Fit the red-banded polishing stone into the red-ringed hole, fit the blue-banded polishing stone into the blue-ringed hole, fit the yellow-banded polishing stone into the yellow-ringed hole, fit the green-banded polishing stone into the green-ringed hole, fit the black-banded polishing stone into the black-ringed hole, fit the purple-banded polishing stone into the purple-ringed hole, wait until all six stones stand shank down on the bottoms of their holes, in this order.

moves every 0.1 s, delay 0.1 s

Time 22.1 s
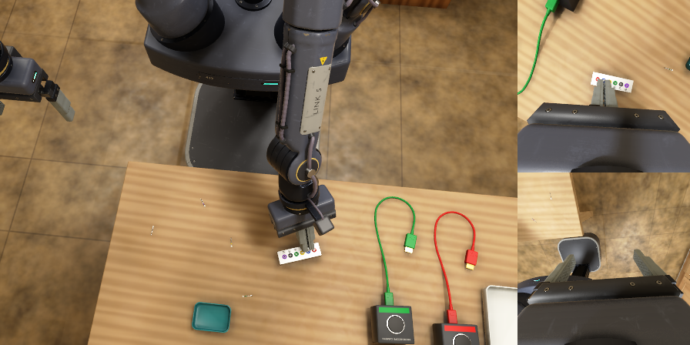C569 R409661338500600500400500510110e416580413 L526710291516588456406500465002e521594361

hold
hold
L500499500
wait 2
L501499501
hold
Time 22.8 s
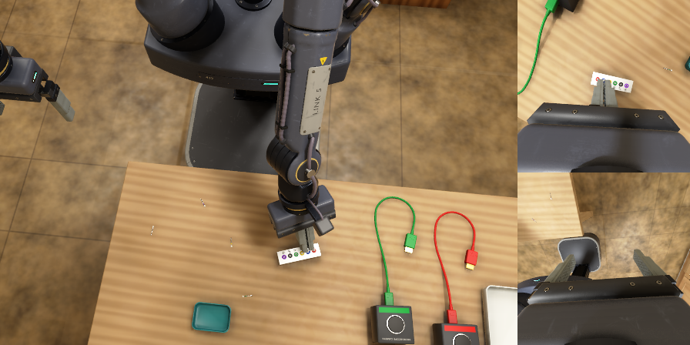C569 R409661338500600500400500510110e416580413 L525710291516588456406500465002e521594361

L501500501
L501502501500500500514
L501502501500500500507
hold
hold
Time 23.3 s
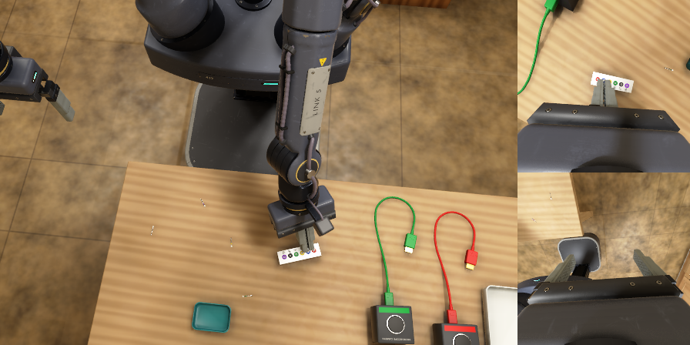C569 R409661338500600500400500510110e416580413 L526711291516588456406500465004e521594361

hold
hold
hold
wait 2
L500490501
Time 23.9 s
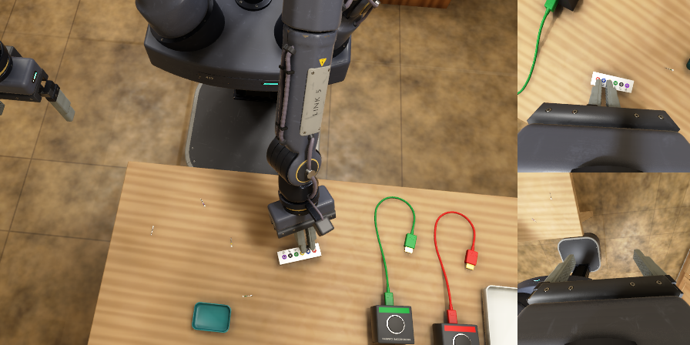C569 R409661338500600500400500510110e416580413 L526711291517588456406500465007e521594361

L498481501503501501500
L488476502512504503500
L478479503522508506513e557499483
L466482504528511508500
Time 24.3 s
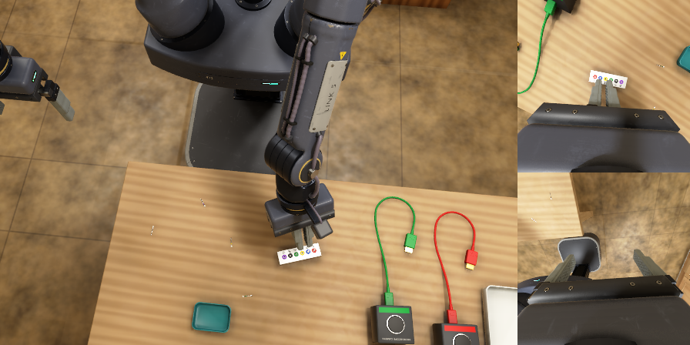C569 R409661338500600500400500510110e416580413 L521703292511595469404502471007e537591359

L457489506531512508500
L451496507532512507500
L449502507532512506500
L455508507530511504500
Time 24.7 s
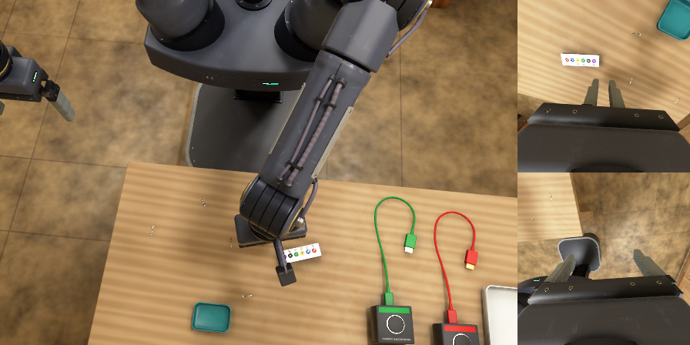C569 R409661338500600500400500510110e416580413 L502700293500599511401501487020e539604345

L460512506529510503500
L470515504525509502500
L481516503520507501500
L490516503512504500500
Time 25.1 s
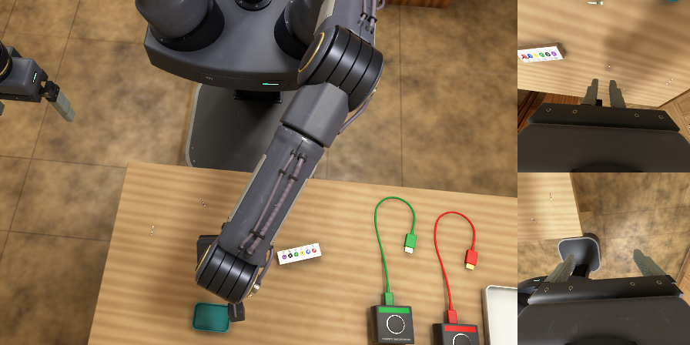C569 R409661338500600500400500510110e416580413 L489706295500589546400500501020e527629333

L497513502505502500500
L500507502
L501503501
hold
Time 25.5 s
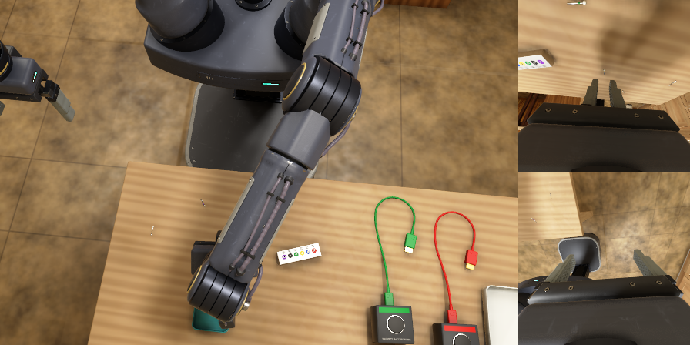C569 R409661338500600500400500510110e416580413 L488709295501587550400500503020e524635331

hold
hold
L501503501500496500500
L501507500500492500500
L501510500500490500500
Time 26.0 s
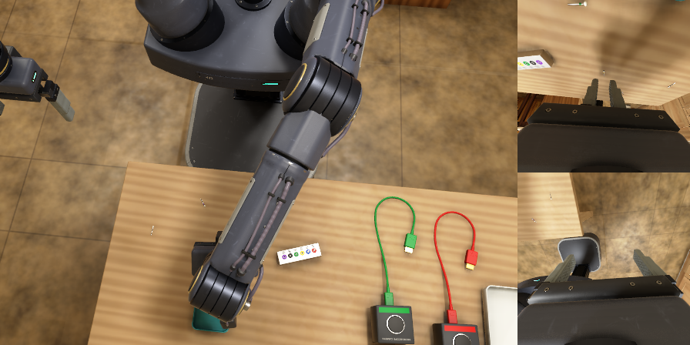C569 R409661338500600500400500510110e416580413 L488711295498587550400500497020e525635331

L501510500500491500500
L501508501
L501506501500498500500
L501504501
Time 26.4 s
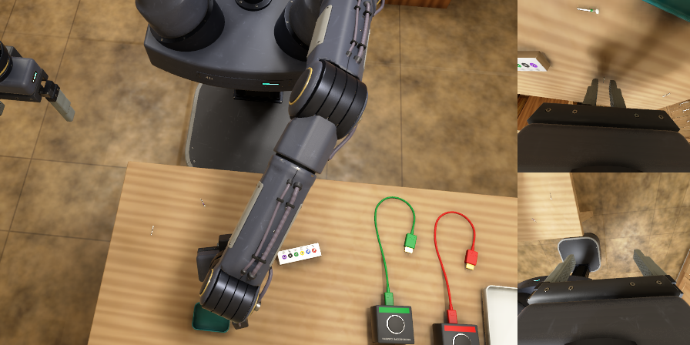C569 R409661338500600500400500510110e416580413 L488714295494587550401500489020e527636330

L501503501
hold
hold
L501500500
L501500500500500500480
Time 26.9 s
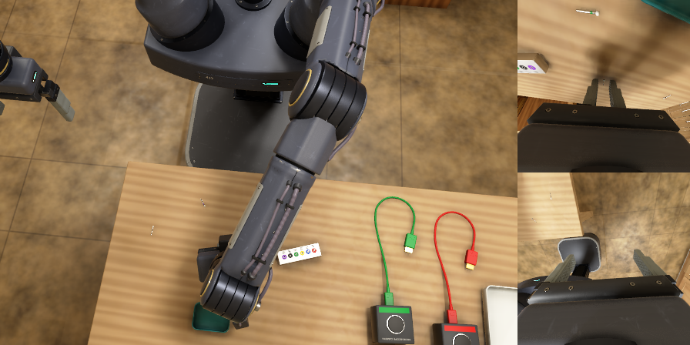C569 R409661338500600500400500510110e416580413 L488715295494586550401500489020e527637330

hold
hold
hold
hold
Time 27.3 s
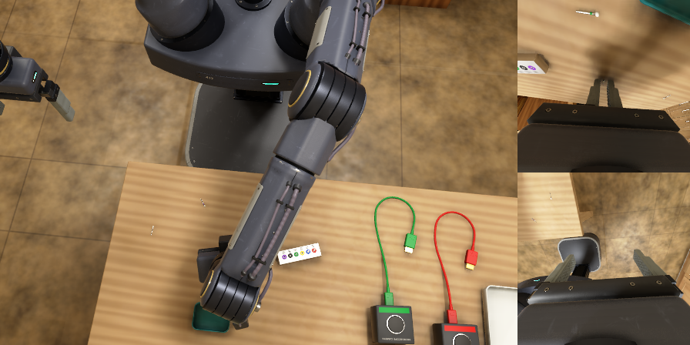C569 R409661338500600500400500510110e416580413 L488715294494586550401500489002e527637330

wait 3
L501499501
L501497501500499500500
L500495501500496500500
L500494500500490500500
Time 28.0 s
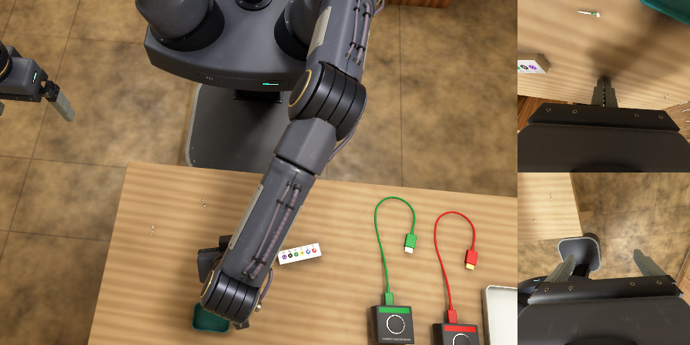C569 R409661338500600500400500510110e416580413 L488714294493586550401500487002e527636330

L500496500500481500500
L499498501500473500500
L499498501500469500500
L499499500500469500500
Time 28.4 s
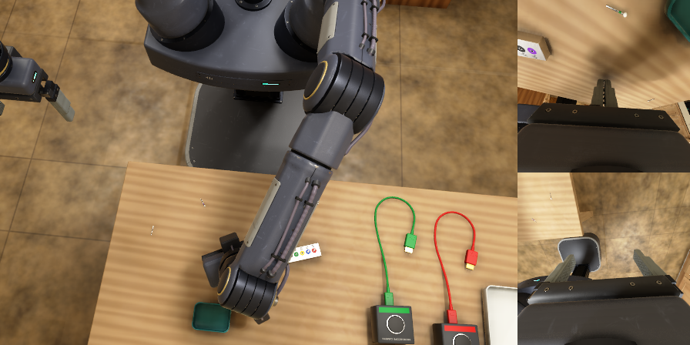C569 R409661338500600500400500510110e416580413 L487713294478586545411501454002e534629331

L500500499499472501500
L500501500499477501500
L500501500500486500500
L500502501500494500500
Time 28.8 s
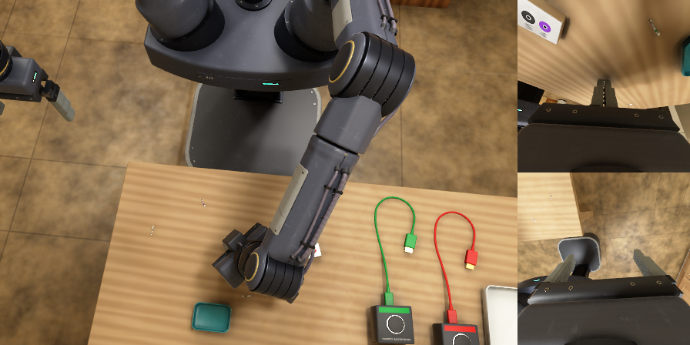C569 R409661338500600500400500510110e416580413 L487714294464586535431500428002e540623333

L500502501
L500501501
hold
hold
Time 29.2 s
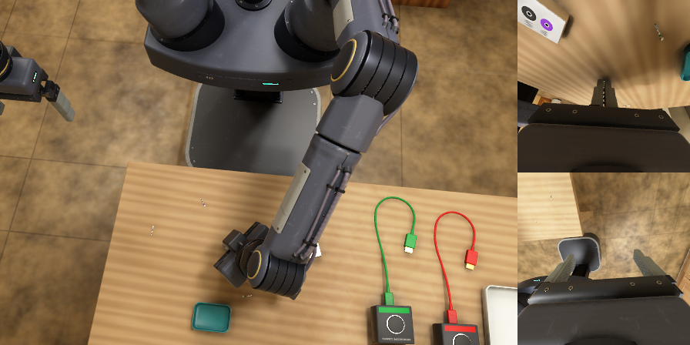C569 R409661338500600500400500510110e416580413 L487715294464587534431500427002e540623333

hold
L501499501500500500518
hold
hold
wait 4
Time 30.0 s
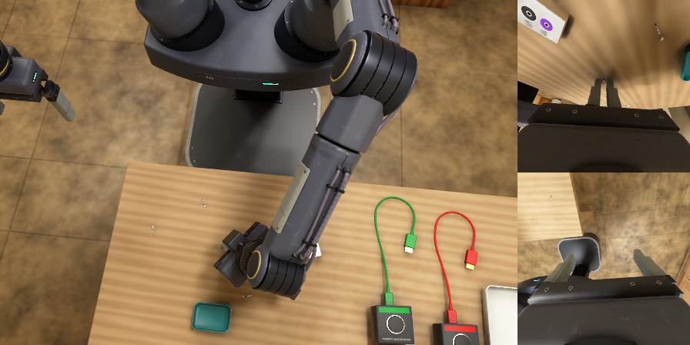C569 R409661338500600500400500510110e416580413 L487715294464587534431500427020e540623333

hold
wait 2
L501492501
L501484500501500501500
L502480498507501507500
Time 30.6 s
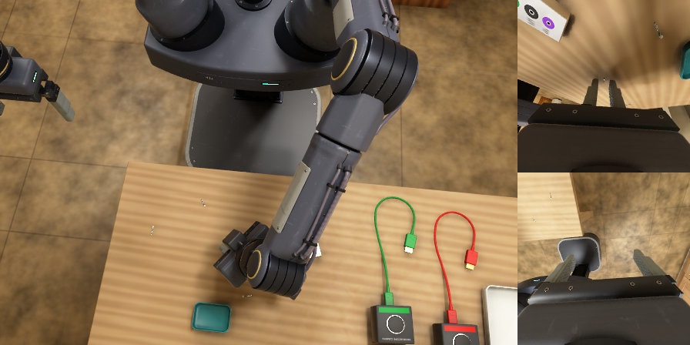C569 R409661338500600500400500510110e416580413 L487712294463586535431500427020e540622334

L504481496514503514500
L507486493518503518500
L507491494518503518500
L505498497516503516500
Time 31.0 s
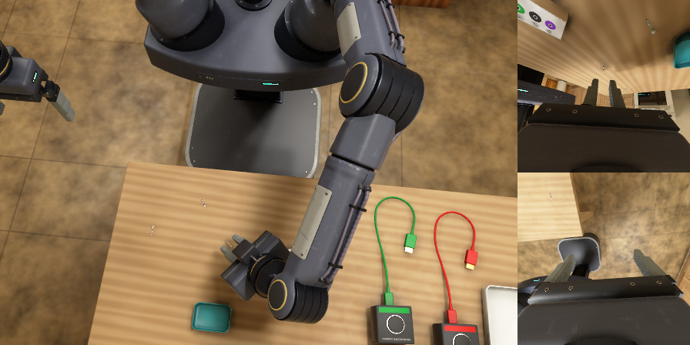C569 R409661338500600500400500510110e416580413 L489706291448567553429500430020e545636328

L502503500513502512500
L500507502508501508500
L499508504504501504500
L499505503
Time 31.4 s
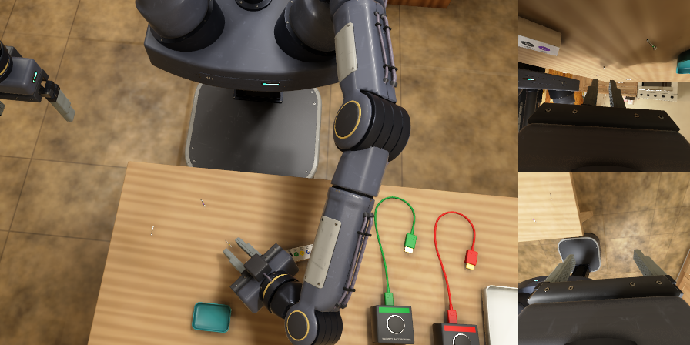C569 R409661338500600500400500510110e416580413 L489708291442553562427500432020e545649325

hold
hold
hold
L499503503500499500500
L498507505500498500500
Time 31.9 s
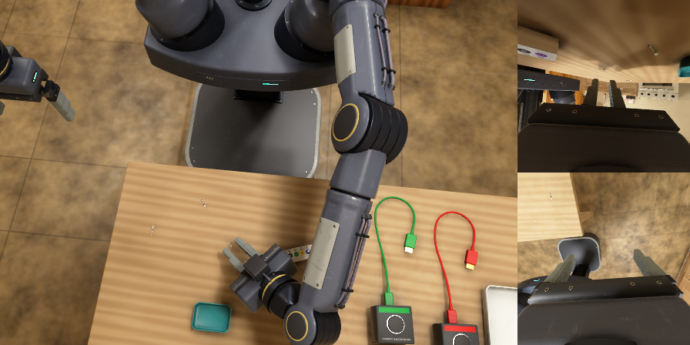C569 R409661338500600500400500510110e416580413 L489709292442553562427500432020e545650325

L498509506
L498509505499498500500
L497508505
L498506504
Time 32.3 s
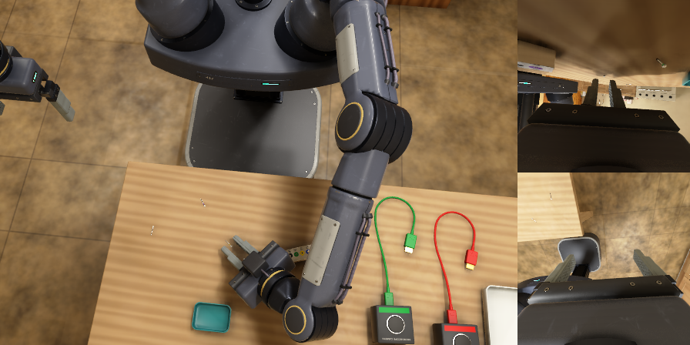C569 R409661338500600500400500510110e416580413 L487713294441553560429500430020e546649325

L499504503
hold
L500501501
hold
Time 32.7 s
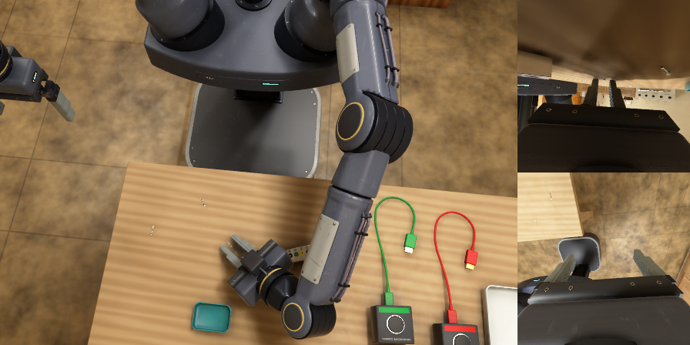C569 R409661338500600500400500510110e416580413 L487714294441553560429500430020e546649325

hold
L501500501
L501500501500500500480
hold
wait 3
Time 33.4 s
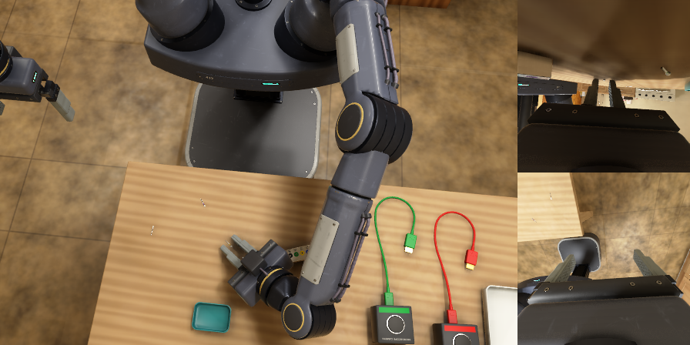C569 R409661338500600500400500510110e416580413 L487714294440553561429500430004e546649325

hold
hold
hold
L501492501499500499500
L503483501497501497500
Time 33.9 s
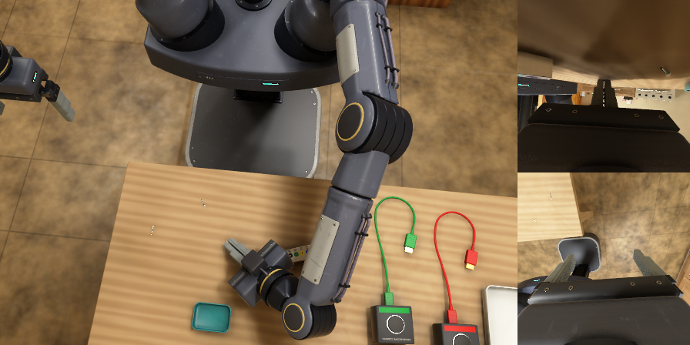C569 R409661338500600500400500510110e416580413 L487714294441553560429500430002e546648325

L508477500490502490500
L515477500483504483500
L521479499478504480500
L525482498476505479500
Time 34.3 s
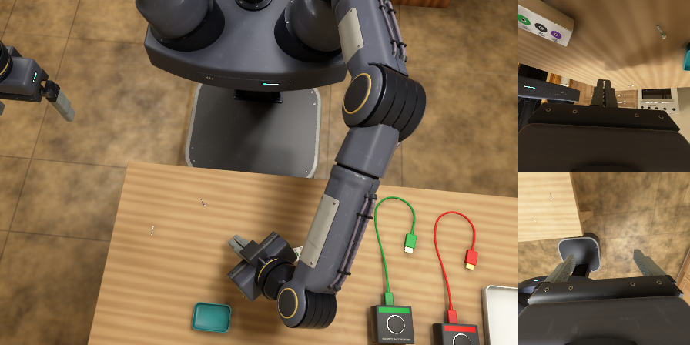C569 R409661338500600500400500510110e416580413 L492705294456575549426501433002e546628331

L529486497475505479500
L531489497475505479500
L533492497475505479500
L534493497474505479500
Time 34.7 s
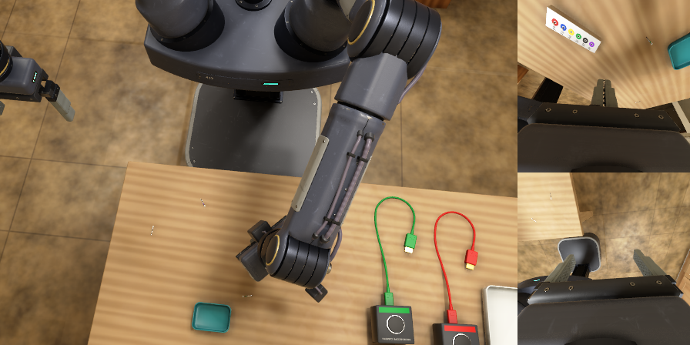C569 R409661338500600500400500510110e416580413 L505701292484596521422500438002e543607343

L533497497474505480500
L530500497475505481500
L526504498475504482500
L521506499476504483500
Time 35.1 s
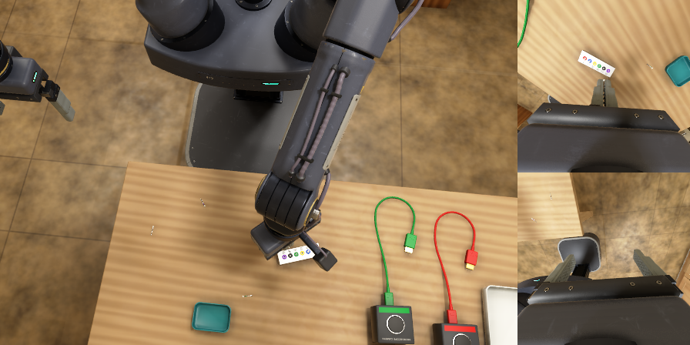C569 R409661338500600500400500510110e416580413 L517701291511598486418501443002e537594355

L517509500479504485500e464493520
L512511500483503489500
L507512500489502493500
L503509501
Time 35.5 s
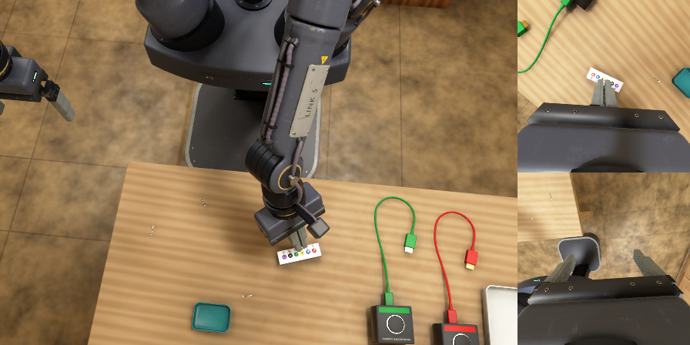C569 R409661338500600500400500510110e416580413 L522705291525589462415501447002e523593362

L502505501498500499500
hold
L501500501
hold
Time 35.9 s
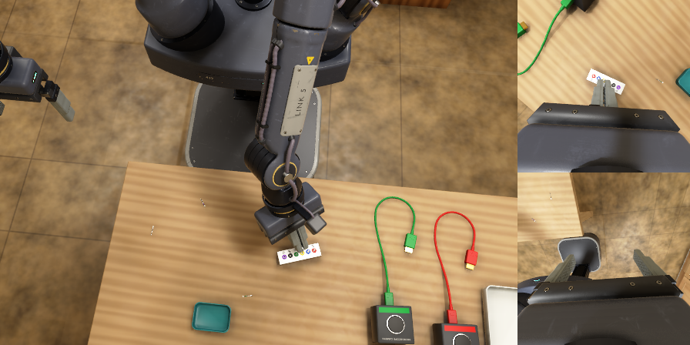C569 R409661338500600500400500510110e416580413 L522706291526588461415501447002e520594362

hold
L501502501
L501505500
L501506500
L501505500
L501504501
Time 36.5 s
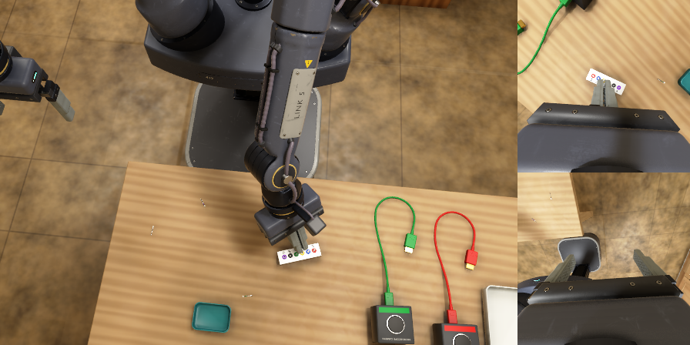C569 R409661338500600500400500510110e416580413 L522708290526588461416501447002e519595361

L501503501
L501502501
L501502501
hold
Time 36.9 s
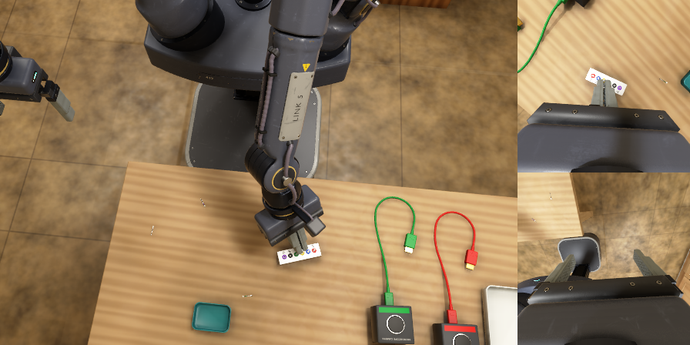C569 R409661338500600500400500510110e416580413 L522710290526588461415501447002e518596360

L500501501
hold
hold
hold
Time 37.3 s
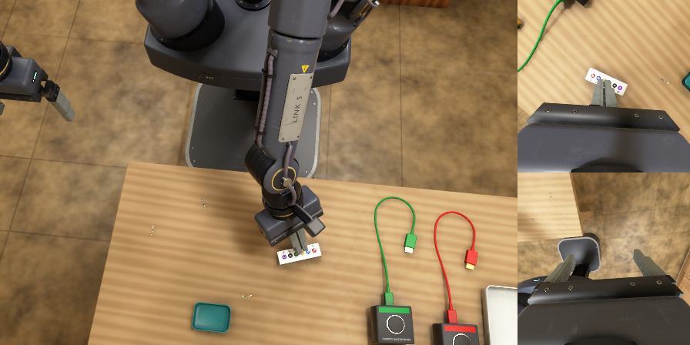C569 R409661338500600500400500510110e416580413 L522710290526588461416501447002e518596360

L501501501
L501503501500500500515
L501503501500500500507
hold
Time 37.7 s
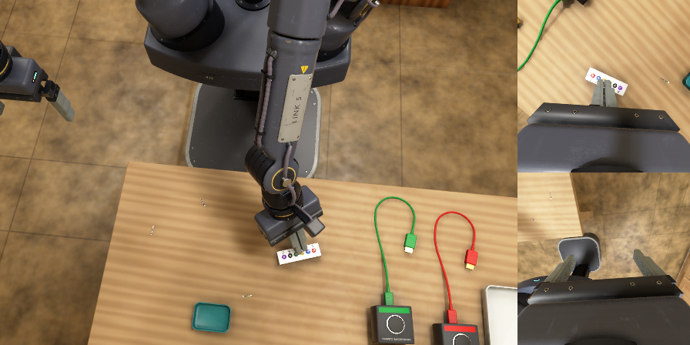C569 R409661338500600500400500510110e416580413 L522711290526588461415501447002e517597360

hold
hold
hold
hold
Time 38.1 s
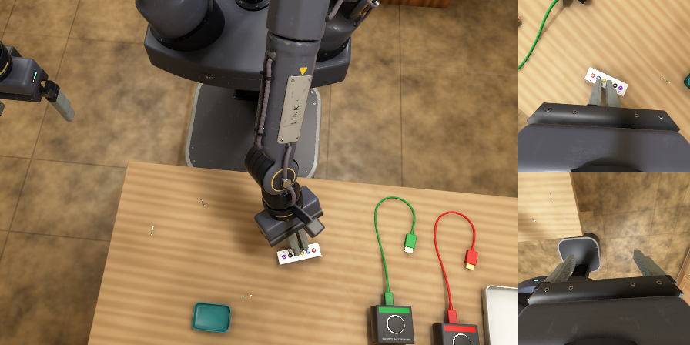C569 R409661338500600500400500510110e416580413 L522711290526588461415501447007e517597360

hold
R507503496500500500460 L501490501
R515507489501501500460 L502479502501502500500
R528512479503505499460 L509466506504508502500
R539517470505510499500 L518457512508515505513
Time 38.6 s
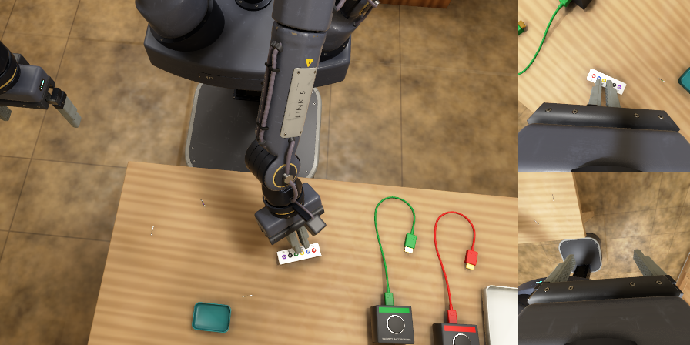C569 R414664334501600502401500513110e416581407 L523704291524589462413502450007e525592363

R545520465508514499500 L529454518512520506500
R546521463509517498460 L537457524513522505500
R546521463509518496460 L542460528513522504500
R546521463509519496460 L544462531514521503500
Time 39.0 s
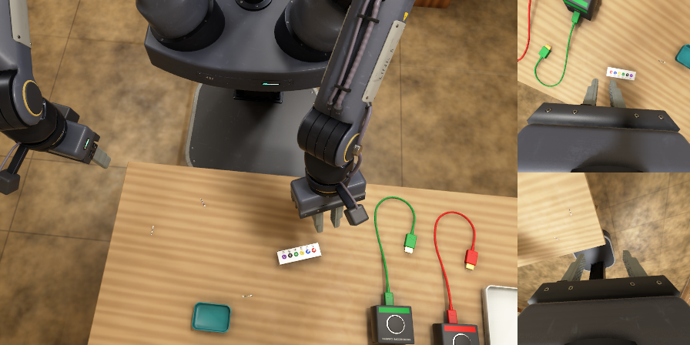C569 R433672318505599514406500535070e420587383 L537686300507596473402501478020e557582374

R545520463509519495460 L545464531514521502500
R546521462509519494460 L545465531513521501500
R546521462508519494468 L544466531513520500500
R546521462508519493500 L541468530512518499500
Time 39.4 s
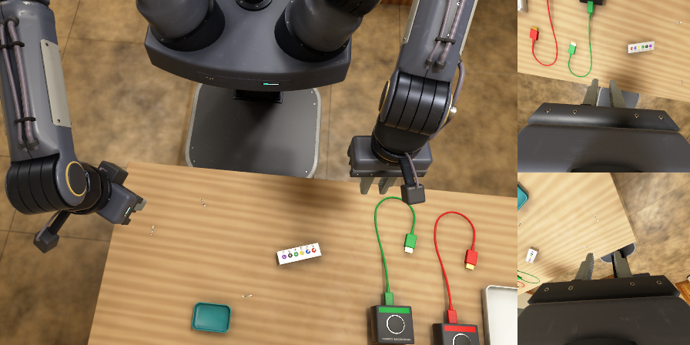C569 R452681303517595525419499559023e429600362 L555672313500599489400500507020e571580389

R544521463507519492500 L535472525510514499500
R544521464507519492500 L528476520507509499500
R544521464507520491500 L519483515504505499500
R543521464506521490500 L511489509502502499500
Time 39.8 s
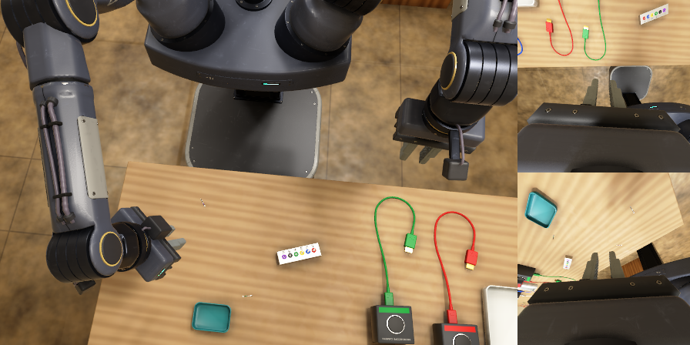C569 R471690288534589529438499578020e437618346 L567662321499600499402500521020e574580396

R541522466505522489500 L505495505
R541523467505524487500
R536522471504524487500
R531521475503524486500
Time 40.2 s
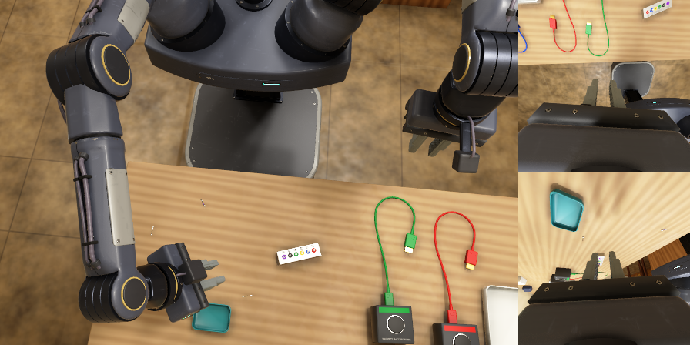C569 R488700275556580521466499594020e442636338 L568661322500600500402500522020e574580397

R523518481502521488500
R516516487501517491500
R510513493500510494500
R505510498499505497500
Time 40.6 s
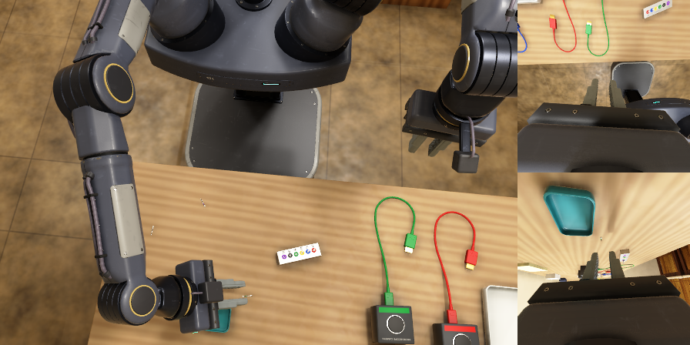C569 R496707269570571509488499599020e440641337 L568661322500600500402500522020e574580397

R501505500
hold
hold
hold
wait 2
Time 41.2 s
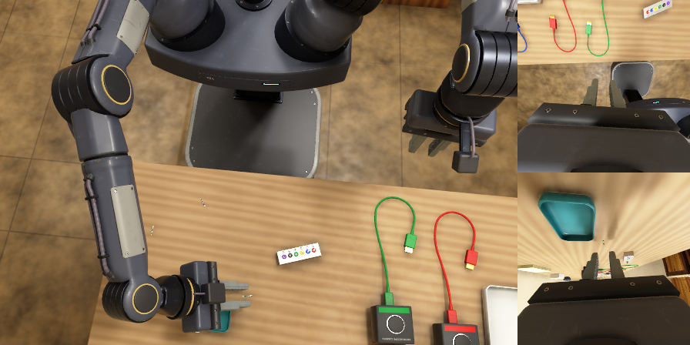C569 R496709268570571507490500599020e440641337 L568661322500600500402500522020e574580397

R498499501 L499499501
hold
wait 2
R500503502
R500507502500501500500
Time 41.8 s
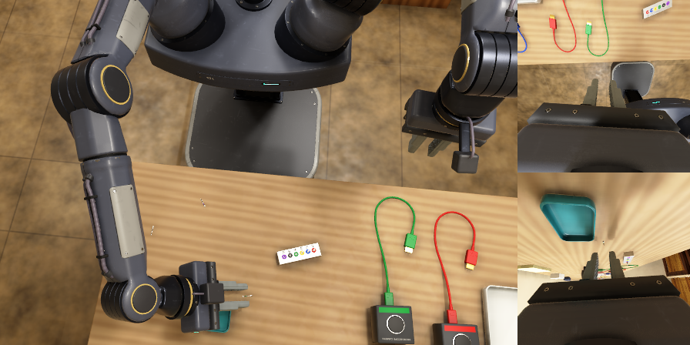C569 R496709268570571507490500599020e440641337 L568661322500600500402500522020e574580397

R500510502 L499499501
R500510502
R501509502
R501506502
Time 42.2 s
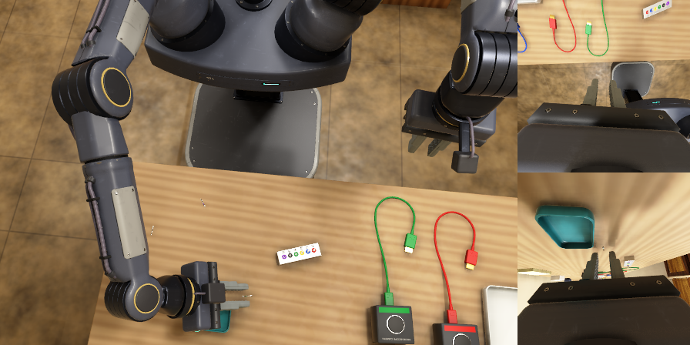C569 R496713269570571507490500600020e440643337 L568661322500600500402500522020e574580397

R500504501
R499502501
R499501501
hold
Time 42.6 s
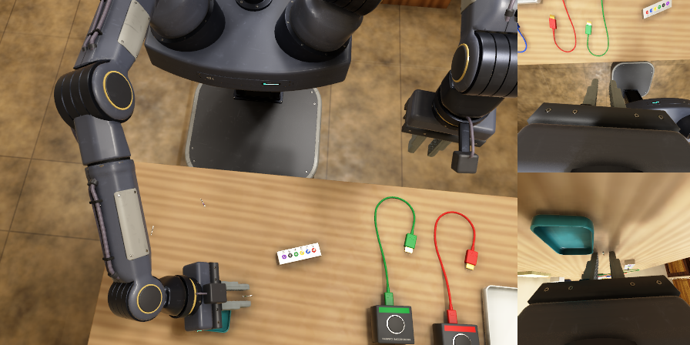C569 R496714269571571507491500600020e440644337 L568661322500600500402500522020e574580397

hold
hold
R500500501500500500480
hold
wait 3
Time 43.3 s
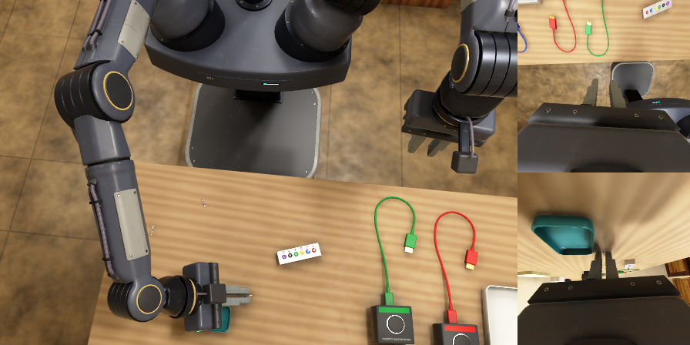C569 R496714269571570507491500600002e440644337 L568661322500600500402500522020e574580397

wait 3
R500491502500499502500
R501483503499496504500
R505479504498488511500
R508481507496480517500
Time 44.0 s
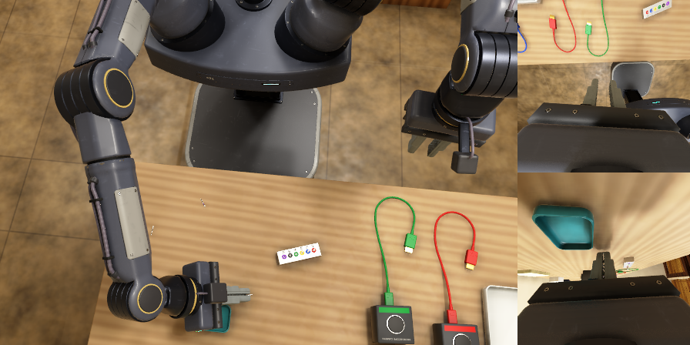C569 R496710269567573509487500599001e444642337 L568661322500600500402500522020e574580397

R512484509494475522500
R513485511492474523500
R515487513490473523500
R515489514487474521500
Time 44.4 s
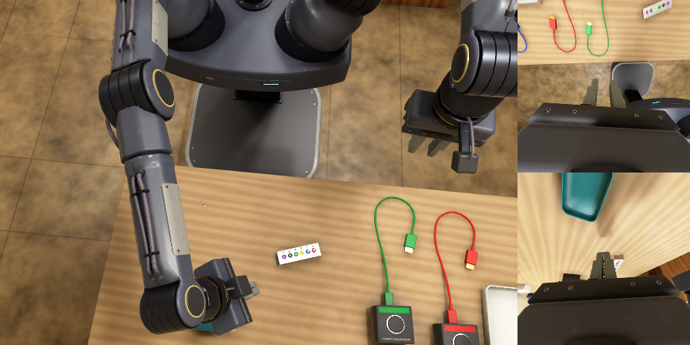C569 R501704272537591519454500589001e462644338 L568661322500600500402500522020e574580397

R516490516485473520500
R515491516483473519500
R516493516482474517500
R516495516481475515500
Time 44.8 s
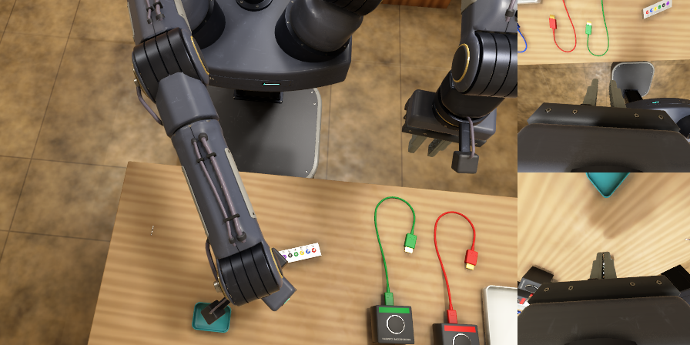C569 R508701278505600506424500565001e474626347 L568661322500600500402500522020e574580397

R516496516479474513500
R515498516478474511500
R513500515477474509500
R513503514476474507500
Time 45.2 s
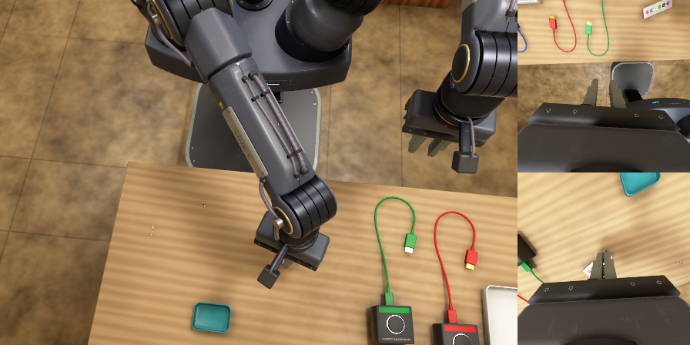C569 R515700285491595470404500528001e482609361 L568661322500600500402500522020e574580397

R510505512477475504500
R509507510478476502500
R506508508481480500500
R505509507486485499500
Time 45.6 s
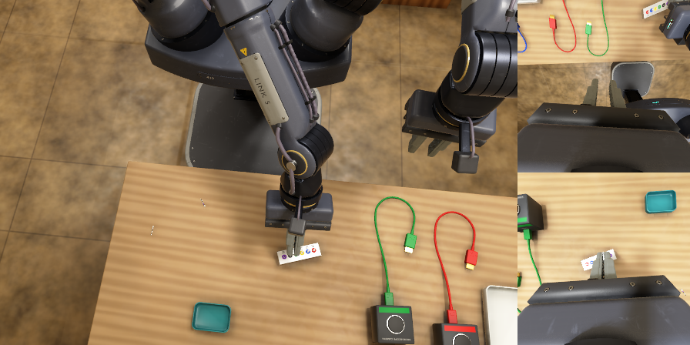C569 R519703288501583444400500498001e491602374 L568661322500600500402500522020e574580397

R503509505491490499500
R501508503495494500500
R500505501
hold
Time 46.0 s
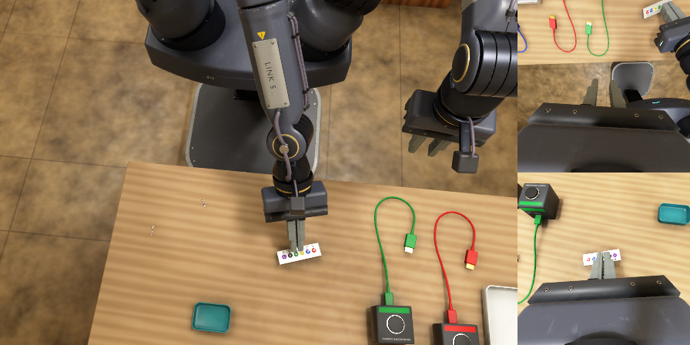C569 R520706290509576435401499485001e499605380 L568661322500600500402500522020e574580397

hold
R499499501
hold
R499502501
R499504501
